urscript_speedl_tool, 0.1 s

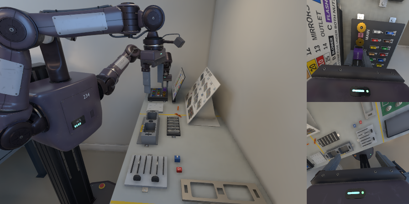R 0 181 532, 0 100 0, -38 0 -92, 110. L 89 462 1233, 0 100 0, -100 0 9, 26. Base. Camera 536, -1 43 90, 100 2 0

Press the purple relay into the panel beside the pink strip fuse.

speedl(in_tool([-0.001, 0.005, -0.001, 0.00, 0.00, 0.00]), a=5) # right
rq_move(0) # right
speedl(in_tool([0.000, 0.000, 0.000, 0.00, 0.00, 0.00]), a=5) # left
rq_move(253) # left
set_base([0.000, 0.000, 0.00])
